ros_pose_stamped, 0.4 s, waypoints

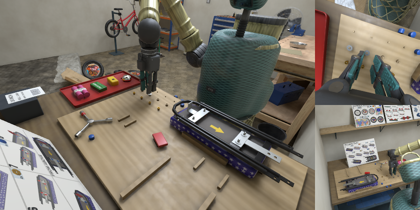R 582 -89 69, 0 0 -100, -8 100 0, 28. Camera 978 428 415, -55 -62 -56, -77 64 5
pose: {position: {x: 0.5820, y: -0.0886, z: 0.0687}, orientation: {x: 0.038, y: -0.999, z: -0.001, w: 0.002}}
gripper: {position: 0.0275}

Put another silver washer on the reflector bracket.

pose: {position: {x: 0.5823, y: -0.0955, z: 0.0659}, orientation: {x: 0.038, y: -0.999, z: 0.001, w: 0.001}}
